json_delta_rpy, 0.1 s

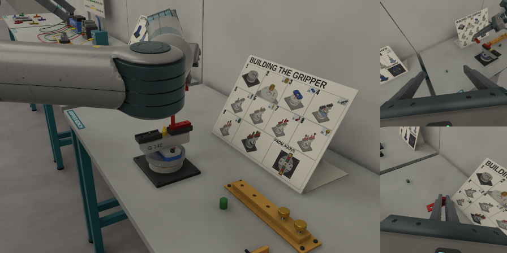R 719 -63 1032, 50 50 -70, 71 -71 0, 10. L 481 331 1194, 71 -25 -66, -36 -93 -4, 128. Base. Camera 229 -941 1353, 45 78 -43, 87 -50 0

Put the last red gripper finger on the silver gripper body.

{"right": {"position": {"x": -22.8, "y": -14.6, "z": -1.6}, "rotation": {"roll": 0.0, "pitch": 0.0, "yaw": 2.5}, "grip": 0.00}}
